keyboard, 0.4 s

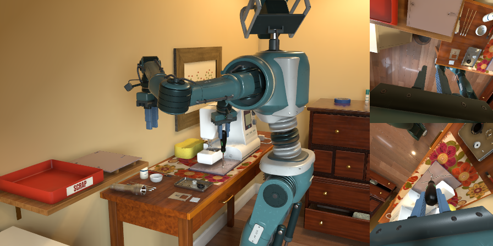R 174 427 1704, 2 96 26, -91 12 -39, 25. L -120 284 1293, 0 100 0, 50 0 86, 23. Base. Camera 1382, 0 21 98, 100 2 0

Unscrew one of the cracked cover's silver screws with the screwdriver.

R> a1 f4 i1 e23 j6 x25
